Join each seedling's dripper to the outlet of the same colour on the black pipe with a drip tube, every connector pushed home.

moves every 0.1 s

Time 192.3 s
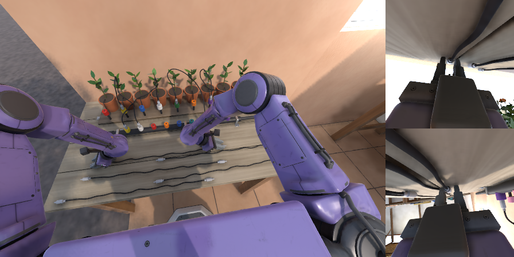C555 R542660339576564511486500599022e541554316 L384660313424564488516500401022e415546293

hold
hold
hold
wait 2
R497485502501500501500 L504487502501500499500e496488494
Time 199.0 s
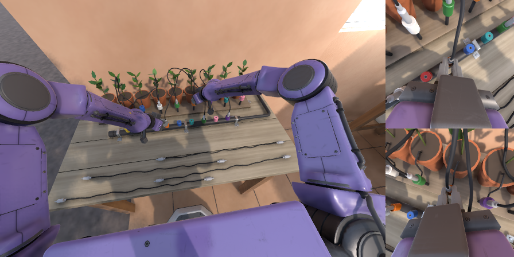C555 R505639402462577552580500559012e568550320 L466647367535576554584501445012e431536294

R500499500500499500500 L500500499
R500498500500500500518 L500498499499500500518
hold
hold
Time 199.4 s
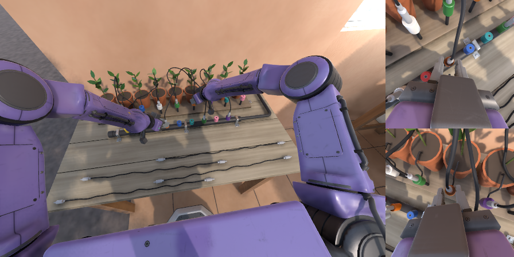C555 R505638400462577552580500560030e568548317 L466646365535577554584500445030e431534292

hold
R500498499 L499499499
R503494497e508496498 L497495497
R505489493e510489495 L494489492
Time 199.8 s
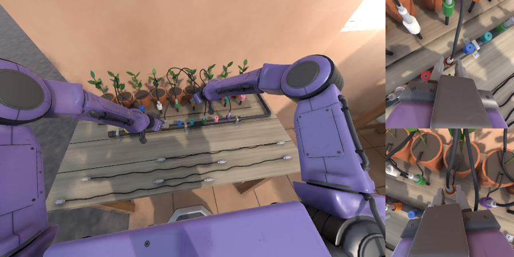C555 R505638399462577552580500560030e568547317 L466646364535577554584500445030e431534291

R509483488e512482492 L492483488
R510480485e511478490 L491480485
R508484488e508483492 L493484488
Re505490495 L496491493
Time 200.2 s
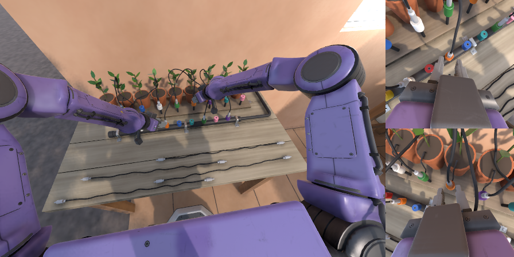C555 R508632396462576552580500560030e571541315 L464641361535577554584500445030e428529288

hold
hold
hold
hold
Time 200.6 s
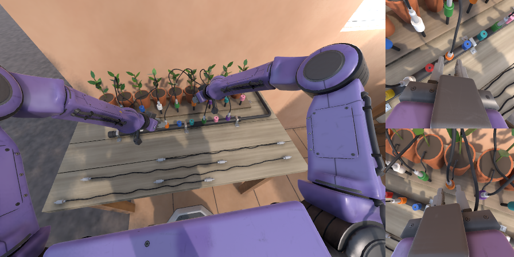C555 R508632395462577552580500560030e572540314 L463640360535577554584500445030e427528287

R508488491 L497494495
R517477483499499498500 L493489490499501501500
R529465472497496493500 L490483484496503506500
R534462465495493488500 L490481480493506511500
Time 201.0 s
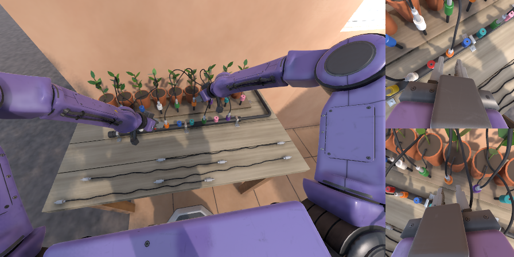C555 R514625390464579550579498561030e576535310 L461637357534579551583501444030e424526284

R527470470495493489500 L493484484494505510500e454503482
R516483481 Le455513488
Le458521493
R501500499 Le457529495
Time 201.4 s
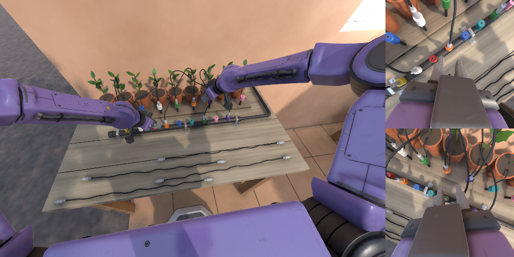C555 R519619384468583546576494565030e585531306 L460633354530583547580505441030e410528280

Le455536495
Le456541494
Le459546494
Le463547493
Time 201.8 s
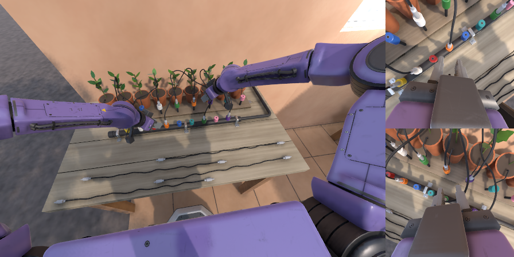C555 R519619384468583545576494565030e585531306 L460633354530583546580505441030e397540278

L499500500500500500500e467549492
Le473547492
Le477549492
Le481548492
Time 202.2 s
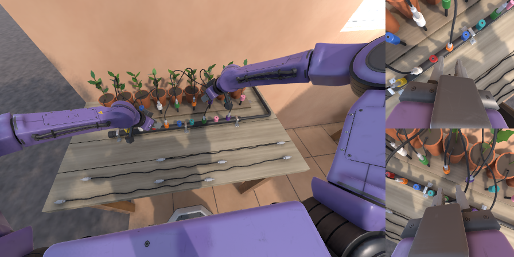C555 R519619384468583545576494565030e586531305 L460634354530584546580505440030e387555276

Le485546492
Le488545492
R501500500500500499492e500499499 L499500500500500500492e492543493
R511494491498497495500 L498497495498502505500e496530496
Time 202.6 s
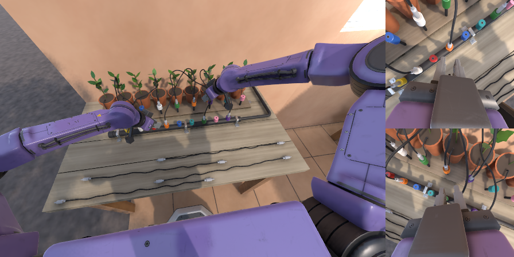C555 R519620384468583545576494565022e585531305 L460634354530584546580505440022e383570273

R525487479495494489500 L497492488494505510500
R538482469493490483500 L498489482491507515500
R546483464492488480500 L500488478488509518500
R549488463491488478500 L503491478487509520500
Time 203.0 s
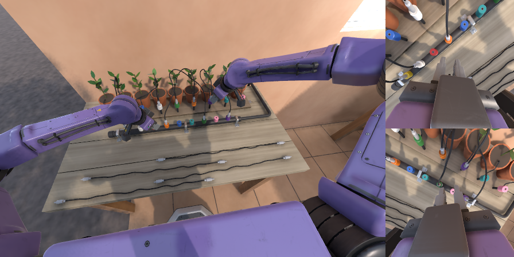C555 R529615377477589538569487572022e592528300 L459631350521590538575510435022e384570275

R549493465490488478500 L503494479487509520500
R549497467490488477500 L505497480487509520500e524482524
R549501468490487477500 L507498480487509520500
R550505470490487477500e509494487 L509499480487509520500
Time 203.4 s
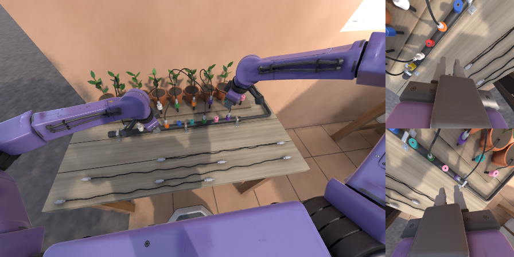C555 R546613365497596526552479583022e597525294 L461629342501598522564516425022e391564282

R551508471490488477500e507495490 L511501480487510520500
R551512472490488477500 L512503480487510520500
R551514474490488477500 L513504481488510520500
R550517475491488477500 L514506481488509520500
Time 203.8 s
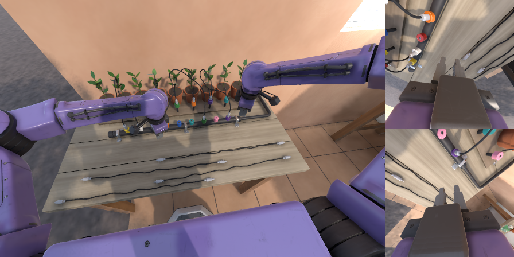C555 R562617357518597517535477591022e599523291 L465630336481598509552517416022e402559290

R550519476491488478500 L515507481488509520500e546491523
R550522477491487478500 L516509482487509520500
R550524478490487478500e497503505 L516510482487509519500
R550527480490488477500e494505510 L517513483487509519500
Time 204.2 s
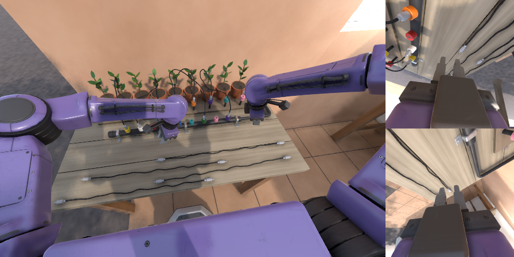C555 R578624350539591512517480596022e598523291 L469633330461592498540515410022e417556297

R549529481491488477500 L517515483488509519500
R548532483491488477500 L516517483488510520500
R546534484491488478500 L515520484488510520500
R544536486491488478500e484518527 L514522485487509519500
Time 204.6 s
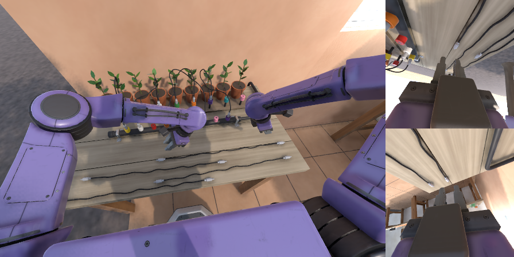C555 R593634345559580510500488599022e595525296 L474639325442581492527510404022e434557301

R542538488491488479500 L512525486488509519500
R537538491492489481500 L509527489489508517500
R531536494493490483500 L506527491490508515500e539527499
R523533496495493487500 L501526493493505511500e526527499
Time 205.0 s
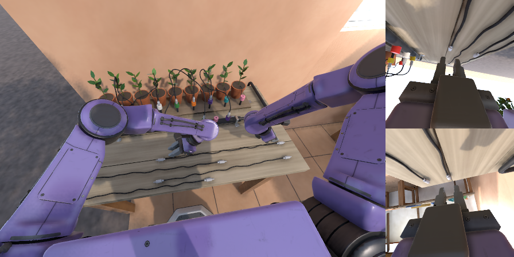C555 R604646342573567511487498599022e589533305 L477647322427567488518502402022e450564302

R517528498 L498525495
R510520499 L496519497
R506512499
hold
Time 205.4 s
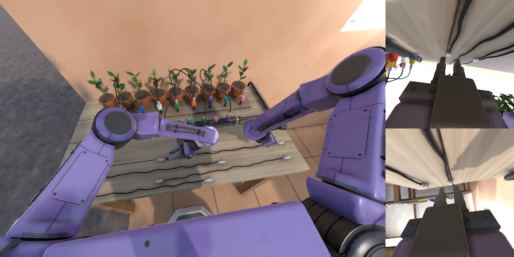C555 R608653341576564512485500599022e587540310 L477653320424564488516500401022e454570302

hold
hold
R509502502 L490502499
R519504504e513505497 L479504498
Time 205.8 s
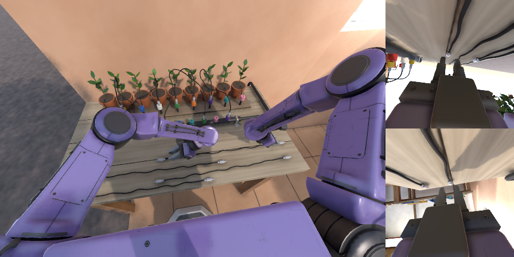C555 R609653342576564512485500599022e587540310 L475653320424564488516500401022e454570302

R528506505500501500500e518507496 L470506498
R530507505e519508496 L468507497
R527510504500501500500 L471510498
R522513503 L477514497
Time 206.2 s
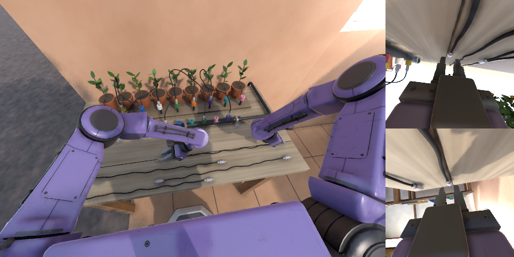C555 R618656343576564511486500599022e592543309 L466656320424564488516500401022e446570303

R514514502 L485514498
R508512501 L492513498e493511500
R503510500 L497510499
R501507500 L499507500
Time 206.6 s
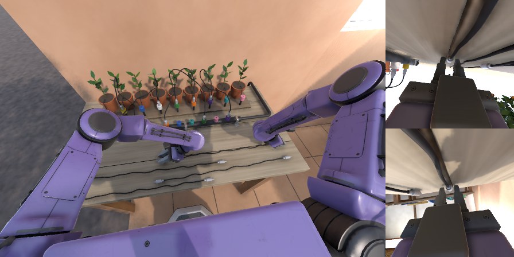C555 R621660344576564511486500599022e593546310 L463660319424564488516500401022e443572303

R500504500 L500504500
hold
hold
R500501500500500500478 L500500500500500500478
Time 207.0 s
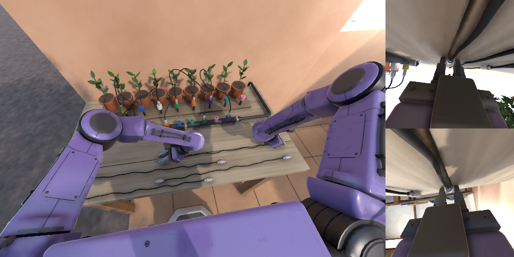C555 R621660344576564511486500599021e593547310 L463660319424564488516500401022e443573303

hold
hold
hold
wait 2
R497485500500501501500 L503486502500499499500
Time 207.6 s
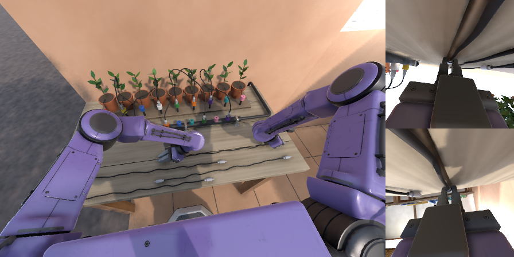C555 R621660344576564511486500599012e593547311 L463660319424564488516500401012e443573303

R492469502501501503500e505475486 L506472504501499498500
R486451508503504507500e512460474 L510456508504497494500
R481441511505507512500e518456464 L513449511507495489500e482462497
R476436517507509516500e519458459 L515448515509493486500e477463495
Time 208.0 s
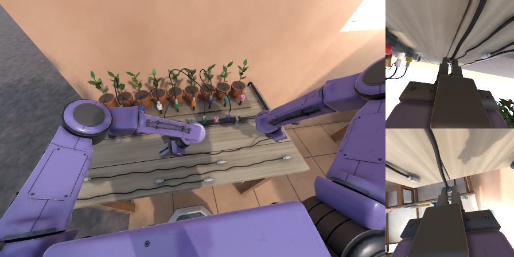C555 R618649345572568510489497599012e596537304 L465650321428568488519503402012e440565302

R472435522507510518500e518463459 L517450519510492484500e476468494
R469437526508511519500e515472463 L518453523511492483500e477472493
R467439530508511520500e512479470 L519455526512491482500e478477493
R466442533508512521500e509486477 L519459528512491481500
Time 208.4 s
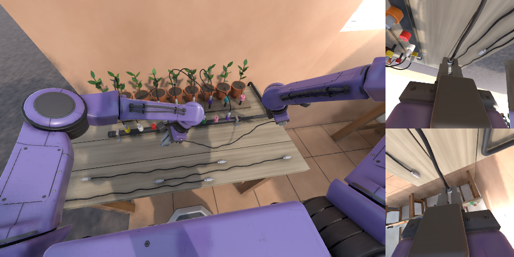C555 R607626354556582509504486599012e601527292 L472633329445583492530511405012e433555300

R464444535509512521500e506490484 L520462529512491481500
R463448536509512522500 L520466530512491481500
R462452537509512522500 L520469530513491481500
R463457538509511522500 L520472531513491481500
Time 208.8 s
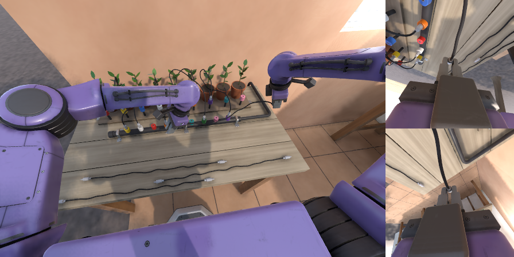C555 R596610366537592511521480596012e603524288 L478622338464593499542516411012e428552299

R463461538509511522500 L520475530513491480500
R464466538510512522500 L520478530513491480500
R464470537510512522500 L519481529513490480500e485507498
R465475537510512522500 L519485528513491480500
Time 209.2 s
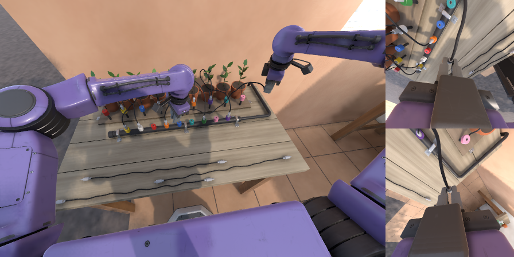C555 R584599377516597517538478590012e601524290 L485615348484598510554517418012e424551298

R465479536509512522500 L518488528513491480500
R467484535509512522500e499512513 L518491527513491480500
R467488534509512522500 L517494526513491480500
R469493533510512522500 L517497524513491480500
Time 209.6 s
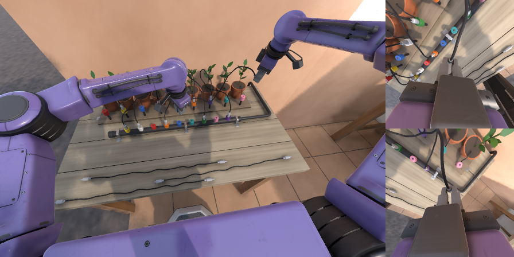C555 R575594387498597525553480583012e600527294 L490612355501598521564516425012e419555297

R470498532510512522500 L517501523513491480500
R472505530510512522500 L516504522513491480500e485518498
R473511528510512522500 L515509521513490480500e485522498
R475518526510512522500 L513513519513490481500e484524497
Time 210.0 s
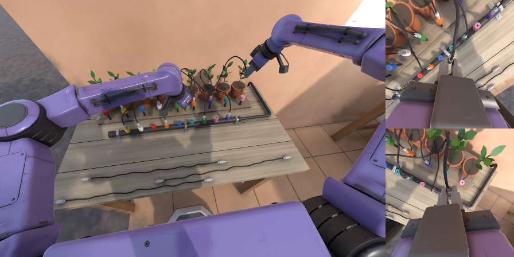C555 R565595398477590537569488572012e600532297 L495614363520590538576510436012e415560297

R477525524509512521500 L513518518513491481500e484526496
R479535521509512520500 L512524515512492481500e487529497
R481544519508511518500 L511531513511493483500e489531498
R483555515506507513500 L510539511508494488500
